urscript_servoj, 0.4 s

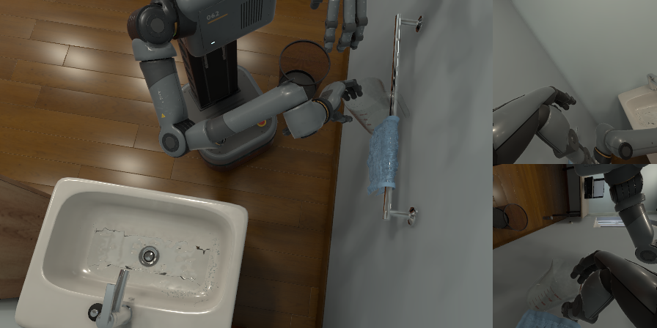R joints 51 24 -34 112 88 -70 -85, 484 150 328, 42 64 -64, -81 58 5, 46, tips 17 15 123, 26 77 124, 6 78 124, -15 78 121. L joints 104 61 -29 118 91 -102 68, 411 33 676, 22 -19 -96, -92 29 -27, 96, tips 17 13 122, 29 -106 123, 6 -107 125, -18 -107 121. Torso joints 596. Camera 719 -315 1263, -24 15 -96, 50 87 1
servoj([0.8817, 0.4190, -0.5953, 1.9551, 1.5403, -1.2241, -1.4784]) # right
rq_move(133) # right
set_thumb([0.017, 0.015, 0.123]) # right
set_index([0.026, 0.077, 0.124]) # right
set_middle([0.006, 0.078, 0.124]) # right
set_ring([-0.015, 0.078, 0.121]) # right
servoj([1.8192, 1.0709, -0.5084, 2.0660, 1.5917, -1.7836, 1.1917]) # left
rq_move(0) # left
set_thumb([0.017, 0.013, 0.122]) # left
set_index([0.029, -0.106, 0.123]) # left
set_middle([0.006, -0.107, 0.125]) # left
set_ring([-0.018, -0.107, 0.121]) # left
set_torso([0.596])

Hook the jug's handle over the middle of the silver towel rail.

servoj([0.9097, 0.4740, -0.5016, 2.0640, 1.6065, -1.2881, -1.3687]) # right
set_thumb([0.017, 0.014, 0.123]) # right
set_index([0.027, 0.078, 0.124]) # right
set_ring([-0.016, 0.078, 0.121]) # right
servoj([1.8190, 1.0712, -0.5087, 2.0655, 1.5914, -1.7836, 1.1909]) # left
